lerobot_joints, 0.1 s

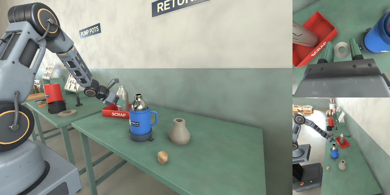R joints -21 27 117 -103 35 -45, 574 88 169, 75 -31 -58, -38 -92 0, 45. Torso joints 462. Camera 21 -468 399, 80 54 -26, 55 -84 -4
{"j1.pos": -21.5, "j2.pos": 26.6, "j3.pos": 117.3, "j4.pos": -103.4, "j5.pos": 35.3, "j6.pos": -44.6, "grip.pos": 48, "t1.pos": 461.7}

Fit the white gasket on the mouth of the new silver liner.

{"j1.pos": -19.5, "j2.pos": 18.3, "j3.pos": 120.1, "j4.pos": -93.5, "j5.pos": 36.1, "j6.pos": -54.3, "grip.pos": 43, "t1.pos": 461.7}
